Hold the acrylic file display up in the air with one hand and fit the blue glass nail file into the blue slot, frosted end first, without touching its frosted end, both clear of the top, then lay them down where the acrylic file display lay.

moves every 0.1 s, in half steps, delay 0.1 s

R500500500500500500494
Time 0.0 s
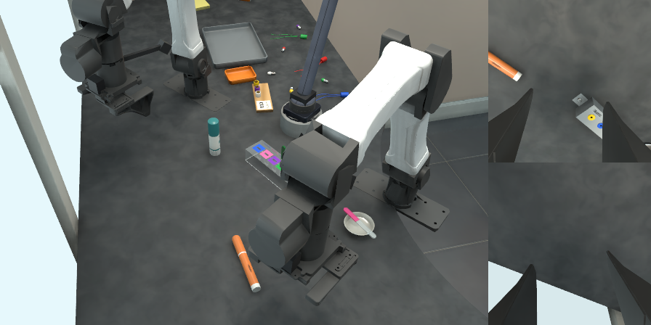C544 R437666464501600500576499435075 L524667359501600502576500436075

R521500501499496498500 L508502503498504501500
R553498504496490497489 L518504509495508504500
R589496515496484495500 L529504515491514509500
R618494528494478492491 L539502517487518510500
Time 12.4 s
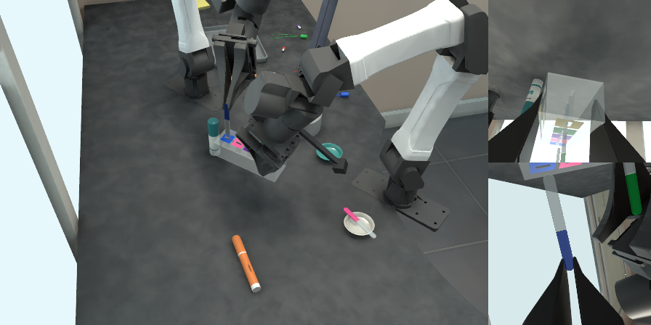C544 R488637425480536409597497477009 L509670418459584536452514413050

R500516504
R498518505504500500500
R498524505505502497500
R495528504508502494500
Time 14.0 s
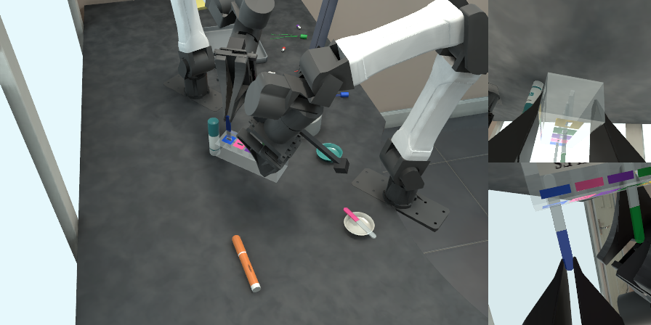C544 R489646427480535408597496477009 L510670418461585536453515413050

R502520504
R503520505503498501500 L469474504505502515500
R503520505
hold
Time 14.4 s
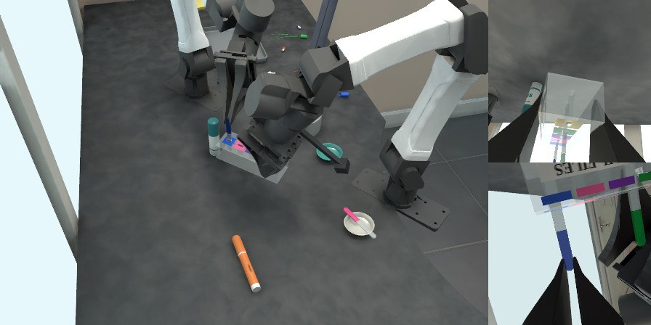C544 R489647427480533408597495477009 L510670418461585535453515413050

hold
R503516505505498502517
hold
hold
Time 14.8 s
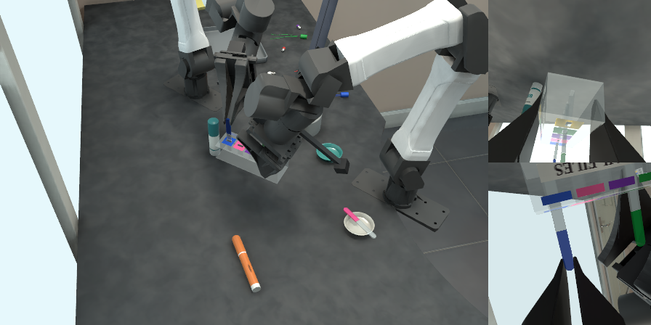C544 R489647427480533408597495477020 L510670418461585536453515413050

R503516505503498501500
R503512507
R508494516
R510468531503498501504
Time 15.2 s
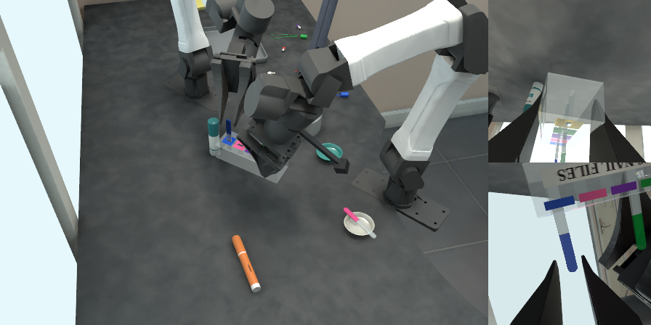C544 R489648428480534408597495477026 L510670418461585536453516413050

R513434551
R516402566 L471474505503504516500
R513396565 L483484515501512515500
R507414556 L497496530498524514500
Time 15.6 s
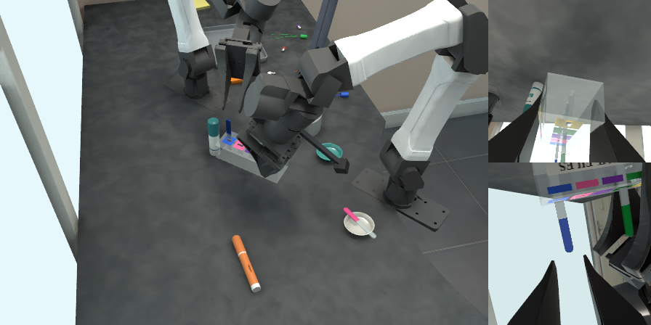C544 R491642434480536409598498478030 L510670418461585536453515413050

R500446538 L515514546495536513500
R499470521497502499503 L531530561492546511500
L536544562492548511500
L533554555492544511500
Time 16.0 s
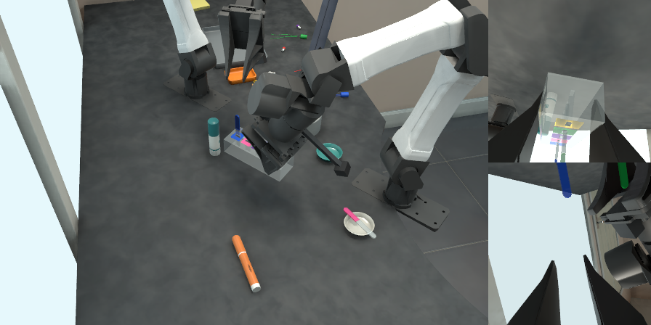C544 R492632441480535408597497478032 L515674424467586539439513422050

L519566540494532512500
L504570522496518511500
L494558510498508510500
L491542504499504507500
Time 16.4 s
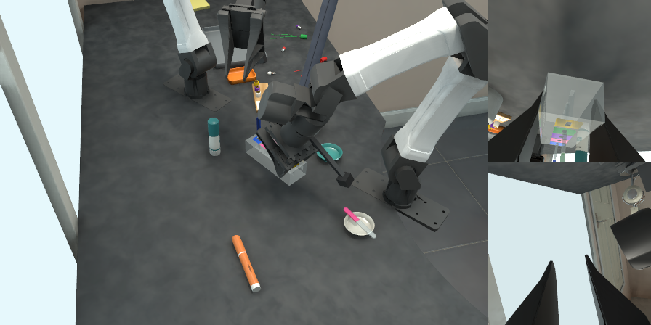C544 R492632442480535408597497478033 L522686430476588541425510434050

L491528504500502504500
L491518504
hold
hold
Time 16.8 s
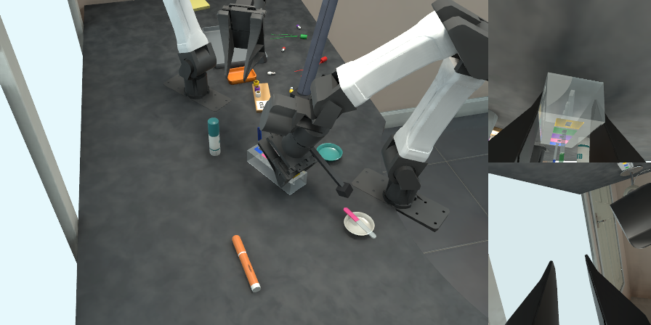C544 R492632442480535408597497478033 L522692430476589540425509434050

hold
L498504505501502502525
hold
hold
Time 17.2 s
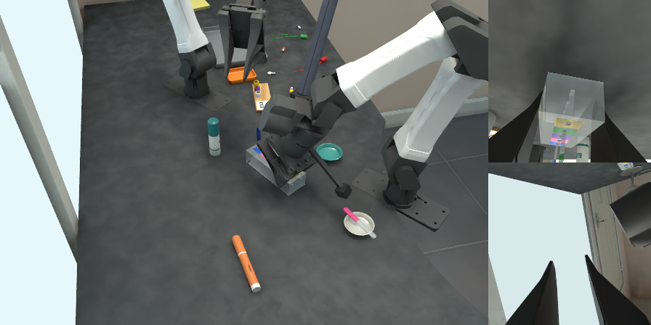C544 R492632442480535408597497478033 L522693430475588540425508435063

hold
L501500502
L506482493
L510458484
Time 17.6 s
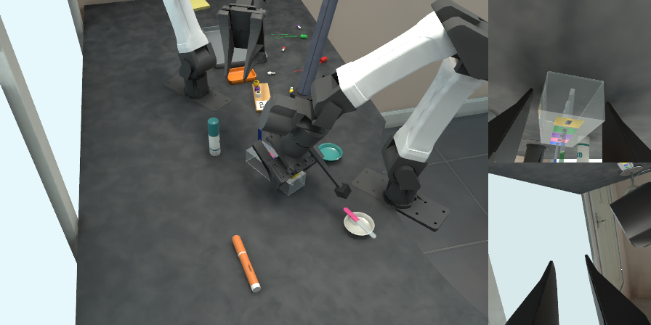C544 R492632442480535408597497478033 L522693430475588540425508435075

L515422475
L511390468502500504500
L514372469
L518368472
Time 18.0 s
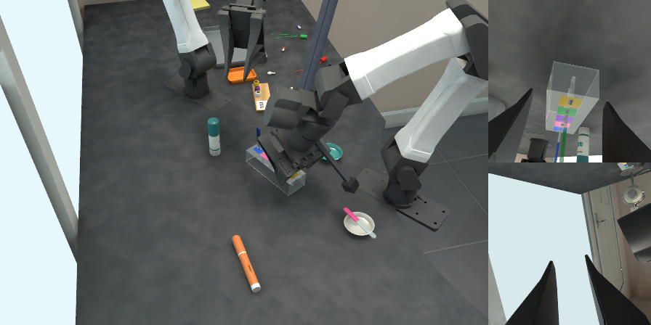C544 R492631442480535408597497478033 L524684427476589540424509435075

L518384478
L514408482
L508442489
hold
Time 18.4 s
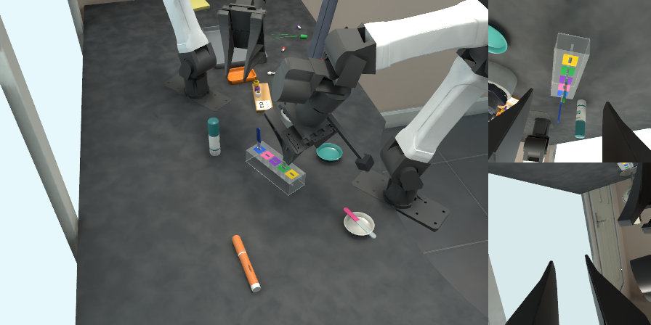C544 R492631442480535408597497478033 L527665422476588540424508435075

hold
hold
hold
hold
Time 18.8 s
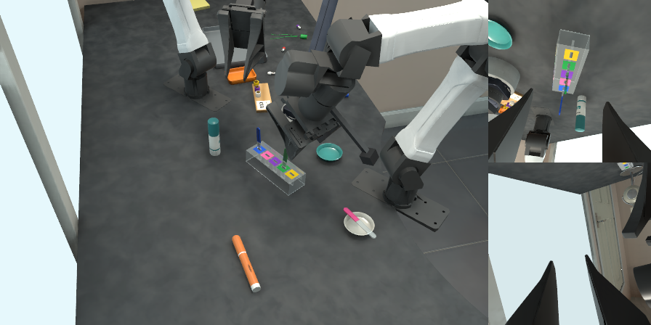C544 R492631442480535408597497478033 L528662422476588540424509435075

hold
hold
hold
hold
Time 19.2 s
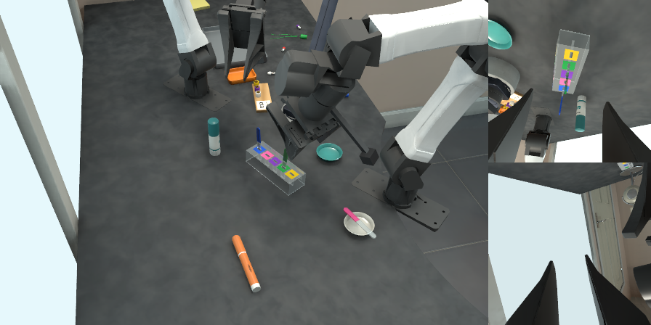C544 R492631442480535408597497478033 L528662422476588540424509435075

hold
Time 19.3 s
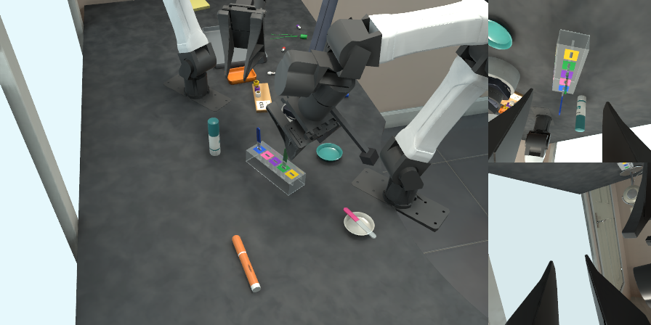C544 R492631442480535408597497478033 L528662422476588540424509435075

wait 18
R497490504
done
